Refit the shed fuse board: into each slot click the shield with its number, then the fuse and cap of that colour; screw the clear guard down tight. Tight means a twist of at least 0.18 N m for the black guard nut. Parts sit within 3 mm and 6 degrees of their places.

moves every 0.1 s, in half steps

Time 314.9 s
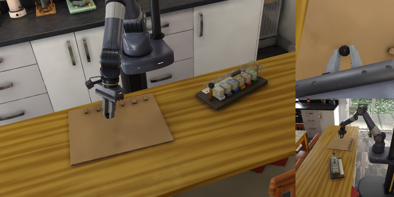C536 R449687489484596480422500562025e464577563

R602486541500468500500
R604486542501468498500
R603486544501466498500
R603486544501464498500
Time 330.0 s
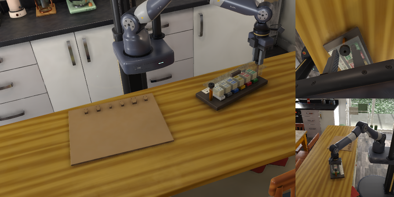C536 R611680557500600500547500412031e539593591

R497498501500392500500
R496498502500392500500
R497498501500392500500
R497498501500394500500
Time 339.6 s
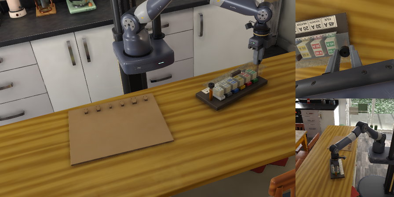C536 R611681557500600500579500562024e539593591

R496498499500598500500
R496498499500606500500
R496498499500610500500
R496498499500608500500
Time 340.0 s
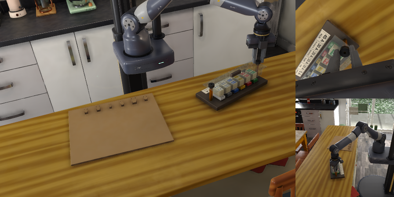C536 R611681557500600500599500489024e539593591

R494498498498608499500
R494498498498610499500
R494498498500610500500
R493498500500610500500
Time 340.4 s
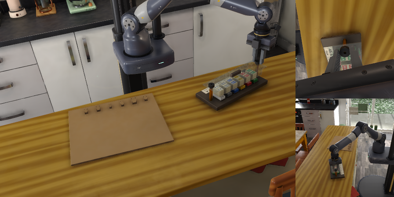C536 R611681557500600500560500420024e539593591

R493498500500610500500
R493498500500610500500
R493498500500608500500
R493498500500608500500
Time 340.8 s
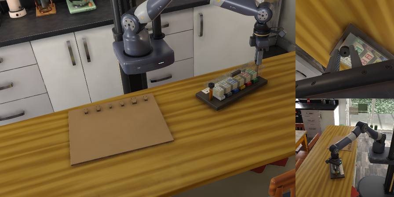C536 R611681557501600500481500402024e539593591

R492498502500608500500
R492498502500608500500
R493498503502608501500
R493498503502608501500
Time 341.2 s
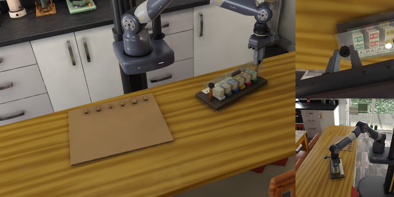C536 R611681557500600499415500447024e539593591

R493498503500608500500
R493498503501610498500
R493498503501608498500
R495498504501608498500
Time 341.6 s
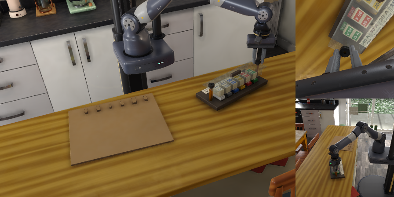C536 R611681556500600500403500526024e539593591

R495498504501608498500
R496498502500608500500
R496498502500608500500
R496498502500608500500
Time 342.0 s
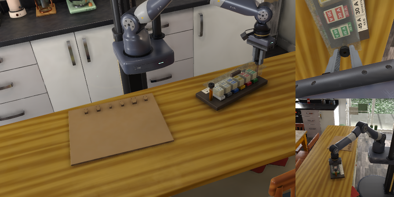C536 R611681557500600500453500588024e539593591

R496498502498604499500
R496498502498586499500
R497498501500562500500
R497498501500532500500
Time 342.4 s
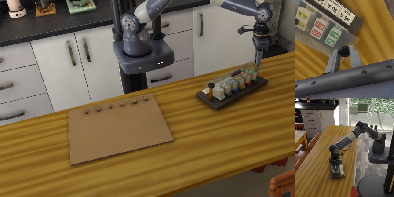C536 R611681557500600500516500599024e539593591

hold
R497498501500502500500
hold
hold
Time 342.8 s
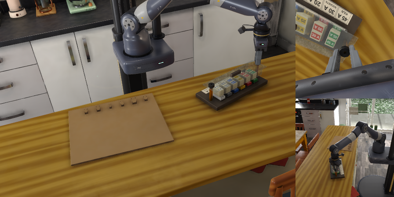C536 R611681557500600500520500598024e539593591

R497498501500500500510
R497498501500500500507
hold
hold
